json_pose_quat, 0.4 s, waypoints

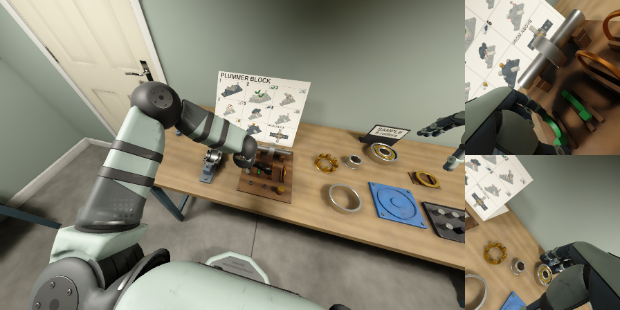R 449 -357 343, 0 0 -100, 100 0 0, 81, tips 13 -10 103, 18 89 104, 3 90 105, -11 90 102. L 514 39 40, -1 -1 -100, -100 1 1, 32, tips 12 -7 104, 12 -67 105, 5 -37 57, -8 -34 51. Base. Head 14 52. Camera 127 17 599, 60 15 -79, 25 -97 0
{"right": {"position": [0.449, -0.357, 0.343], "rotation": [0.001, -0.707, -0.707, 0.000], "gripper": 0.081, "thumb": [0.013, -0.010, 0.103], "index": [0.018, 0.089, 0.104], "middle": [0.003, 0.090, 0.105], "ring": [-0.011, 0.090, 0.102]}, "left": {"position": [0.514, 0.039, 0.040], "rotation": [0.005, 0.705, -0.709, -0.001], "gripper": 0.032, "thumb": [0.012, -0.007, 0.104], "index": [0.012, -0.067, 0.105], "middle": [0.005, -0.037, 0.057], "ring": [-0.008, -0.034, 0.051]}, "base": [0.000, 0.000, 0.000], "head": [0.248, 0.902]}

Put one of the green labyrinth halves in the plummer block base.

{"right": {"position": [0.448, -0.357, 0.343], "rotation": [0.000, -0.707, -0.707, 0.000]}, "left": {"position": [0.515, 0.054, 0.085], "rotation": [0.005, 0.702, -0.712, 0.000], "gripper": 0.017, "thumb": [0.013, -0.020, 0.104], "index": [0.014, -0.055, 0.103], "middle": [0.006, -0.037, 0.055], "ring": [-0.008, -0.034, 0.048]}}
